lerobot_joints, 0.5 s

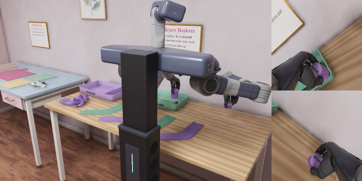R joints 36 76 -91 78 47 -61 52, 628 -165 132, 0 0 -100, 100 0 0, 45, tips 15 17 124, 21 77 125, 4 76 125, -12 69 121, -27 72 109. L joints 8 35 -8 91 4 -84 2, 597 205 162, 7 0 -100, -100 0 -7, 47, tips 15 -16 124, 21 -77 125, 4 -79 126, -12 -72 122, -28 -74 109. Torso joints 610. Base. Camera -918 -608 751, 75 58 -32, 61 -79 -2
{"right_j1.pos": 35.8, "right_j2.pos": 75.6, "right_j3.pos": -90.9, "right_j4.pos": 78.3, "right_j5.pos": 47.4, "right_j6.pos": -60.6, "right_j7.pos": 51.8, "right_grip.pos": 47, "right_thumb_x.pos": 14.8, "right_thumb_y.pos": 16.5, "right_thumb_z.pos": 124.3, "right_index_x.pos": 21.2, "right_index_y.pos": 76.5, "right_index_z.pos": 125.4, "right_middle_x.pos": 3.8, "right_middle_y.pos": 76.3, "right_middle_z.pos": 125.1, "right_ring_x.pos": -12.1, "right_ring_y.pos": 69.3, "right_ring_z.pos": 121.2, "right_little_x.pos": -27.4, "right_little_y.pos": 71.7, "right_little_z.pos": 109.2, "left_j1.pos": 7.6, "left_j2.pos": 34.7, "left_j3.pos": -8.1, "left_j4.pos": 91.0, "left_j5.pos": 4.2, "left_j6.pos": -84.2, "left_j7.pos": 2.1, "left_grip.pos": 49, "left_thumb_x.pos": 15.0, "left_thumb_y.pos": -16.2, "left_thumb_z.pos": 124.4, "left_index_x.pos": 20.6, "left_index_y.pos": -77.1, "left_index_z.pos": 125.3, "left_middle_x.pos": 4.1, "left_middle_y.pos": -78.8, "left_middle_z.pos": 125.5, "left_ring_x.pos": -12.5, "left_ring_y.pos": -72.2, "left_ring_z.pos": 121.6, "left_little_x.pos": -27.8, "left_little_y.pos": -74.2, "left_little_z.pos": 109.1, "t1.pos": 609.7, "forward.pos": 0.0, "left.pos": 0.0, "turn_left.pos": 0.0}

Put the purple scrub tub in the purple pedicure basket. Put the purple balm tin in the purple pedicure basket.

{"right_j1.pos": 35.8, "right_j2.pos": 75.6, "right_j3.pos": -90.9, "right_j4.pos": 78.4, "right_j5.pos": 47.3, "right_j6.pos": -60.7, "right_j7.pos": 51.9, "right_grip.pos": 32, "right_thumb_x.pos": 16.4, "right_thumb_y.pos": 36.4, "right_thumb_z.pos": 120.4, "right_index_x.pos": 20.3, "right_index_y.pos": 64.0, "right_index_z.pos": 123.4, "right_middle_x.pos": 4.2, "right_middle_y.pos": 68.7, "right_middle_z.pos": 123.4, "right_ring_x.pos": -12.1, "right_ring_y.pos": 69.2, "right_ring_z.pos": 121.2, "right_little_x.pos": -27.3, "right_little_y.pos": 71.5, "right_little_z.pos": 109.2, "left_j1.pos": 7.7, "left_j2.pos": 34.7, "left_j3.pos": -8.0, "left_j4.pos": 91.2, "left_j5.pos": 4.3, "left_j6.pos": -84.2, "left_j7.pos": 2.0, "left_grip.pos": 33, "left_thumb_x.pos": 15.4, "left_thumb_y.pos": -36.2, "left_thumb_z.pos": 120.5, "left_index_x.pos": 20.9, "left_index_y.pos": -66.0, "left_index_z.pos": 124.0, "left_middle_x.pos": 4.0, "left_middle_y.pos": -71.4, "left_middle_z.pos": 124.1, "left_ring_x.pos": -12.4, "left_ring_y.pos": -72.0, "left_ring_z.pos": 121.5, "left_little_x.pos": -27.7, "left_little_y.pos": -74.0, "left_little_z.pos": 109.1, "t1.pos": 609.7, "forward.pos": -1.5, "left.pos": 103.2, "turn_left.pos": 0.1}
